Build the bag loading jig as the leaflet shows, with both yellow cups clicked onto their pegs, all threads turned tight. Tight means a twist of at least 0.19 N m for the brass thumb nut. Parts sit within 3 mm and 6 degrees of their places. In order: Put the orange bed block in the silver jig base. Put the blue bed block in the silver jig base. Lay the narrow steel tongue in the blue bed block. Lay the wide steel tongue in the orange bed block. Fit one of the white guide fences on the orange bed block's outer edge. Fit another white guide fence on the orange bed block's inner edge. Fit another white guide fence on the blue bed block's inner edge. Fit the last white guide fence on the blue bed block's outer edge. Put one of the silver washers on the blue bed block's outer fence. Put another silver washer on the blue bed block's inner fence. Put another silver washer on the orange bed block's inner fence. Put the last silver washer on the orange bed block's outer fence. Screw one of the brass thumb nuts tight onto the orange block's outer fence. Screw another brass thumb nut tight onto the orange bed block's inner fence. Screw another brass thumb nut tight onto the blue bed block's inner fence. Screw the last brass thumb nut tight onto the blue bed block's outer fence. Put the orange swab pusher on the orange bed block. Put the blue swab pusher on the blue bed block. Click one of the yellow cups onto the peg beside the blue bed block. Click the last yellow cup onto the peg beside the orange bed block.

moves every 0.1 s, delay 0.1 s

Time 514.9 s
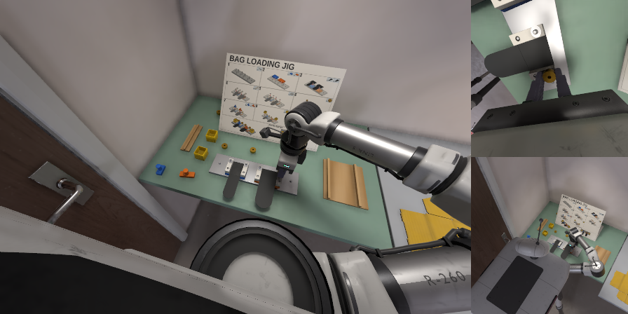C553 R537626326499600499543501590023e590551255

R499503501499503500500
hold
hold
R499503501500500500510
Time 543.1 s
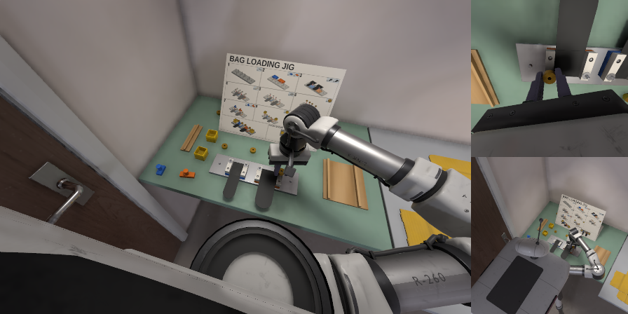C553 R537628326499600499401499513023e593564256

R500503501500564500500e499494500
R500503501500551500500
R499502500500528500500
R499502500
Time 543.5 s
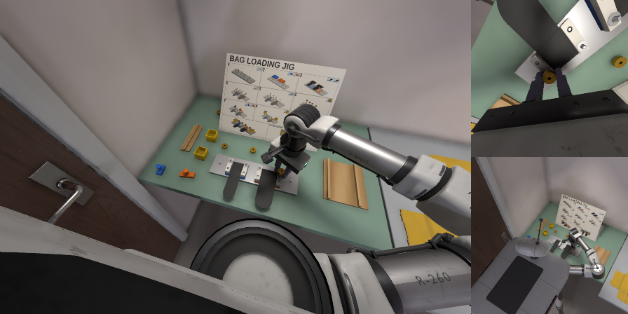C553 R537628326499600499437500577024e592561255

hold
hold
R499502500499500500510
R499502500499500500506
hold
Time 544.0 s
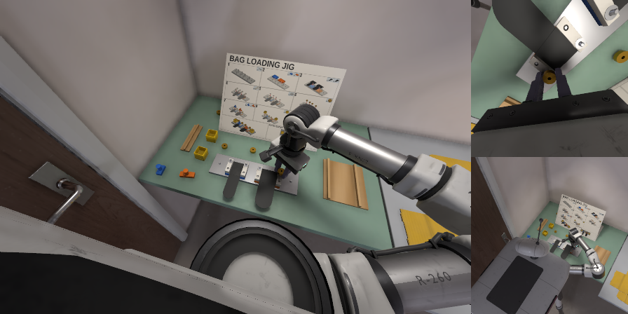C553 R537628326499600499439501579024e592560256

R499502500500500500500
hold
hold
hold
hold
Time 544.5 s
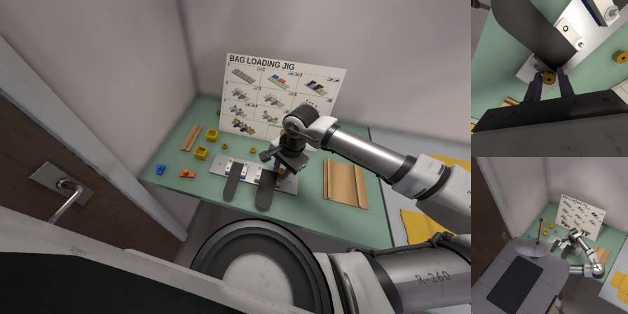C553 R537628326499600499439501579030e592560256

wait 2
R501494500500500500506
R500487501
R498483503500497500500
R495484507500493500500
R488487517500485500500
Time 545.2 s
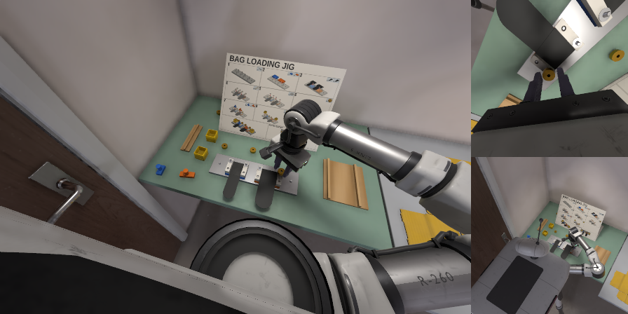C553 R537625326499600499439500579030e592558256

R482492527500476500500
R476496537500467501500
R472499542500462501500e488510553
R470500543500460501500e484510554
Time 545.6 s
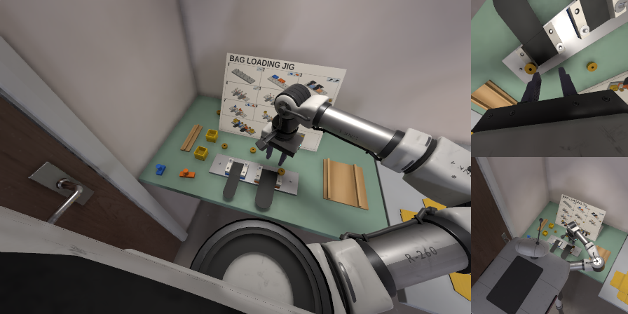C553 R530620336499600499417500556036e590558269

R471500541500462500500e481509551
R476501535501468500500
R482502527501475500500
R490504517501484500500
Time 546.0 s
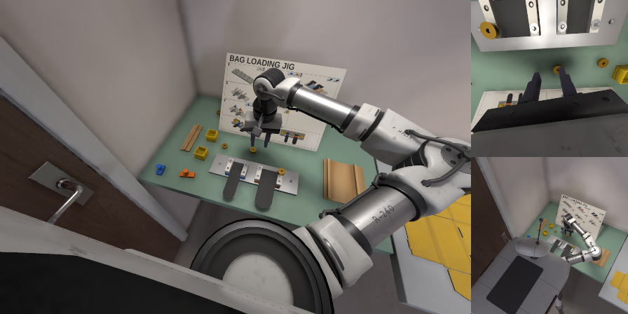C553 R519620353499600498400499507036e582561289

R495504508501492500500
R498504503
hold
R500501500
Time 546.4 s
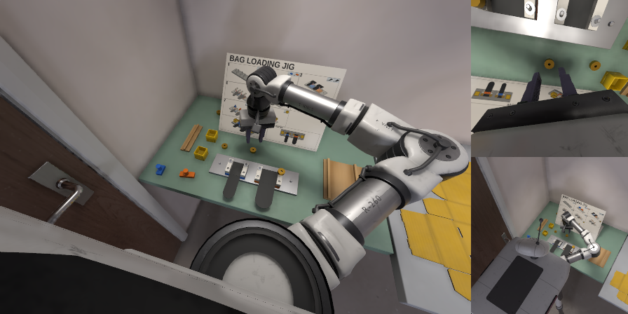C553 R516622357500600499400499491036e580563294

hold
hold
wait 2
R500507500
R500515500500501500500
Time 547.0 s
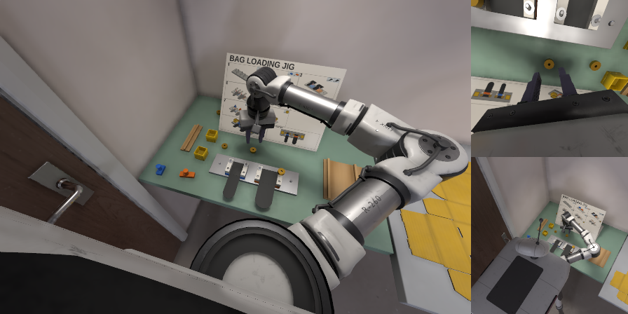C553 R516622358500600499400499492036e580563294

R500527499499502500500
R501533499499503500500
R501529499
R500520500
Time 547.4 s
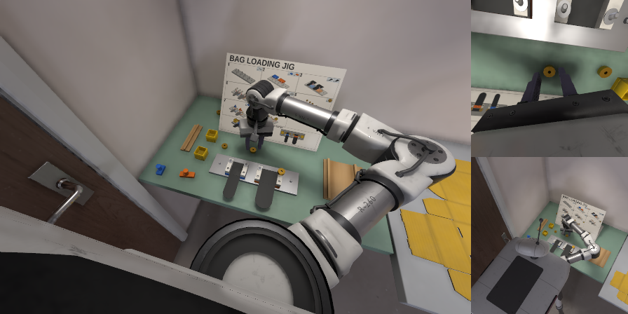C553 R516633357499600498400499495036e580567295

R500510500
hold
hold
R500500500
R500500500500500500464
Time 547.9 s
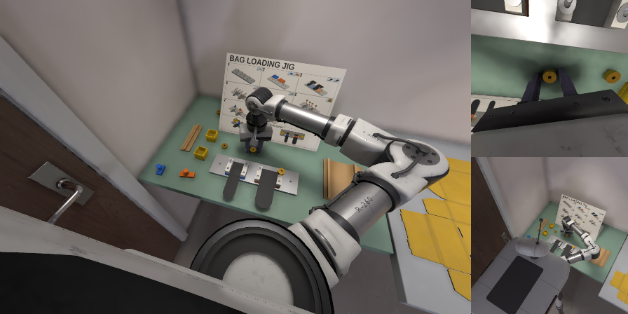C553 R516637357499600498400499495036e580570295

hold
hold
hold
hold
hold
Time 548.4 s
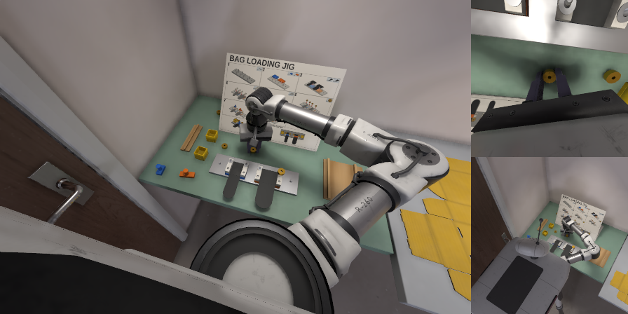C553 R516637357499600498400499495024e580570295

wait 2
R500494500
R500486500
R500474500
R500465500
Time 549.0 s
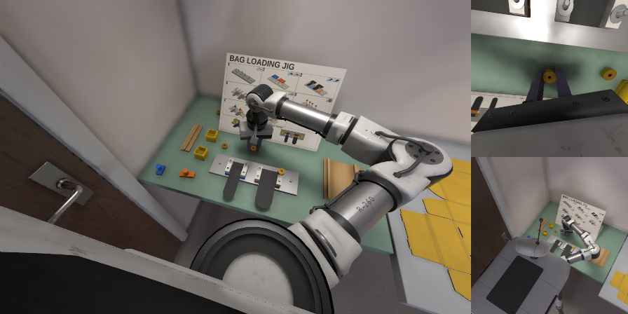C553 R516635357499600498400499495024e580568295

R500466499500498500500
R500473498500495500500
R501481494500485501500
R501487491500474501500
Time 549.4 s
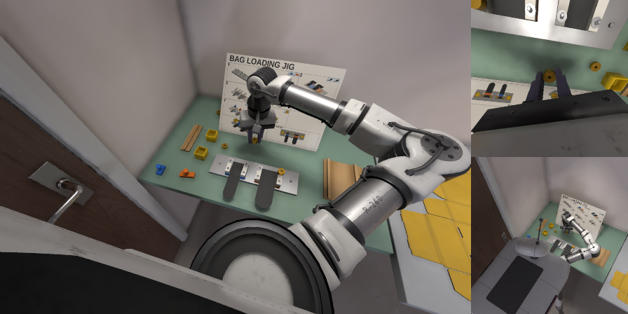C553 R516621357499600499401499490024e580562294

R502494487500465500500
R502497487500461500500e506509492
R502499486500460500500
R502500486500460500500
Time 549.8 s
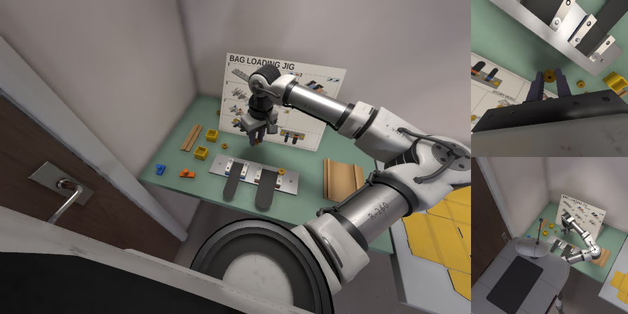C553 R517618352499600499417498444024e582563290

R502500486500460500500
R502500486500460501500
R503500485500460501500
R503500485500460500500
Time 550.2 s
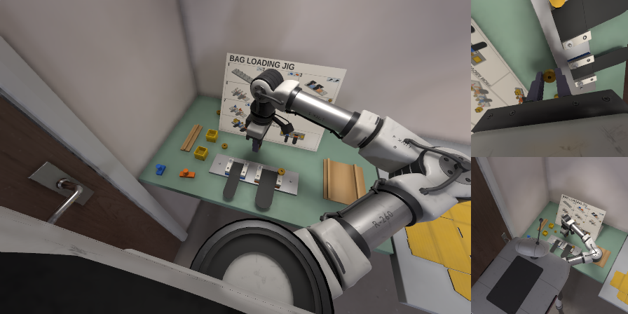C553 R518618346499600499461498408024e584566287

R502500486500460500500
R501500486500459500500
R502500486500459501500
R503500486500460500500
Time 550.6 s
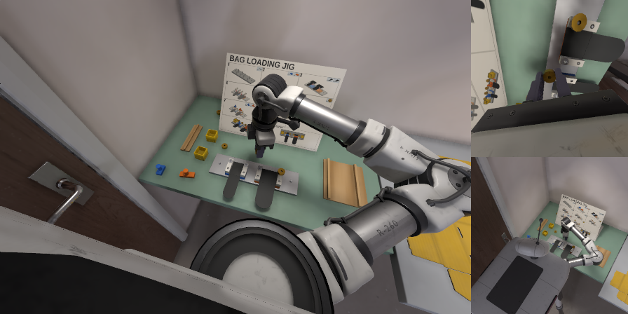C553 R518618340499600499517499401024e587568282

R502501486500460500500
R502501486500460500500e503512492
R502502487499463500500e503513493
R502504489499468500500e504509492
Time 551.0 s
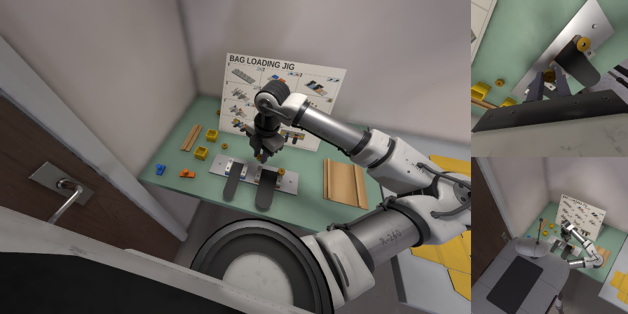C553 R519619335499600499562500421024e588572278

R501506492500478500500
R500505496500489500500
R500504499
R500503500
